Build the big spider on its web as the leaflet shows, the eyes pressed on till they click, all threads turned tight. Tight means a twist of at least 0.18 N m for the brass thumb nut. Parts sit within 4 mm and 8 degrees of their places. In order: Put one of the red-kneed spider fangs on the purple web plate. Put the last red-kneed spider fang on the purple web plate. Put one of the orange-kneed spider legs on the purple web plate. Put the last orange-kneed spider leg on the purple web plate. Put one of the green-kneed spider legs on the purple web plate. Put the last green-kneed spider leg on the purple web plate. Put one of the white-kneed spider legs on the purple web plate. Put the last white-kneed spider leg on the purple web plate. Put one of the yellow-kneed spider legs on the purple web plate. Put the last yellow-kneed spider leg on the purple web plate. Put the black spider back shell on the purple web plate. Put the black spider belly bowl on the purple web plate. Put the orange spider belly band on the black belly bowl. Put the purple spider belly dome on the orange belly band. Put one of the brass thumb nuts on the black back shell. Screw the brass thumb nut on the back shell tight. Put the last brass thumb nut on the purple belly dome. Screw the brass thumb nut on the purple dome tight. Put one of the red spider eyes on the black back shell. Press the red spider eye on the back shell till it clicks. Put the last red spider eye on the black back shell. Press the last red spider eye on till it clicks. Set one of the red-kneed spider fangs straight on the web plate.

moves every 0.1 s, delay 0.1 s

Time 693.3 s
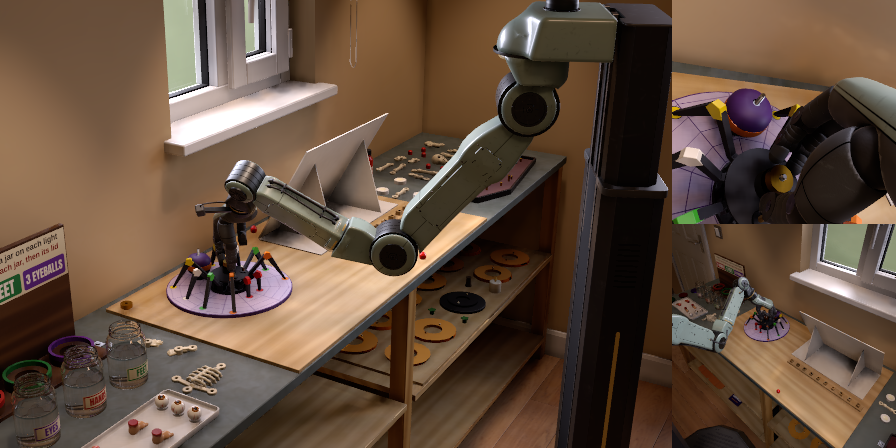C522 R436725752500600500452500588026t520535648i531580650m508580650r486548579e530702715

R500500501499464500500t499498500m500500501r500500501
R500500501500464500500
R501500501500464501500
R501499501499465501500
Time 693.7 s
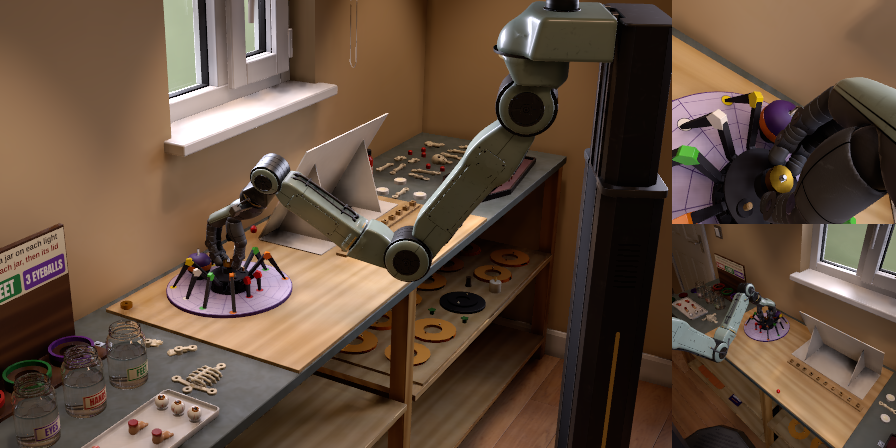C522 R436724752501600500417500555027t519533648i531579650m508580650r486548580e537706720

R500500501499465500500m500500499
R499500501499464500500
R500500501499464500500
R501500501499467501500t500501500i500499500m500498500
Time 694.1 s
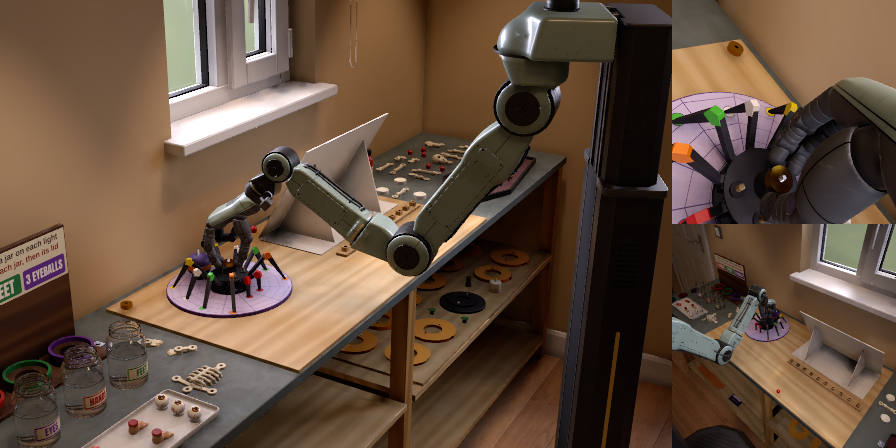C522 R436725753501600500400501504027t519533648i531579650m508580649r486548580e537705727

R500499501499480501500t500504500i500495500m500495500
R500499500499493500500t500507500i500492500m500492500
Rt500510500i500490500m500490500
R500500500t502512497i499495498m500496498r500500498
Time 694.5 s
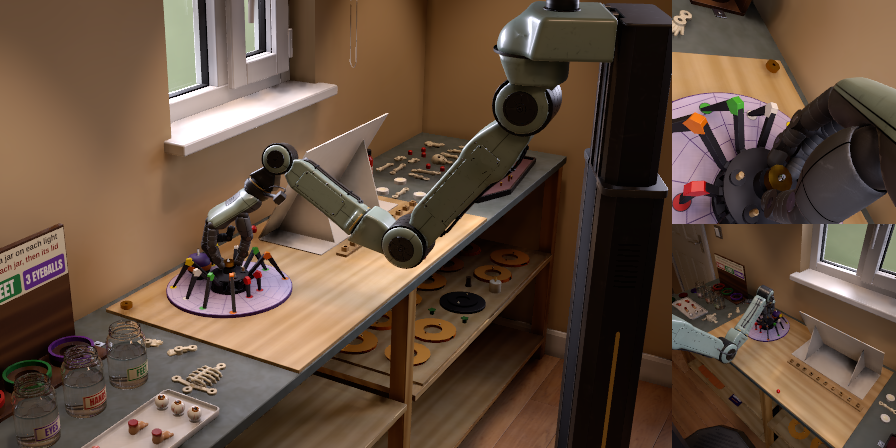C522 R436724753500600500401500486018t519536649i531574651m508574651r486548580e536703730

Rt504528489i497488495m499490494r500500496
Rt506540480i496482491m499484490
Rt506538482i497481492r500500496
Rt507540482i497477492m499479491r500500497
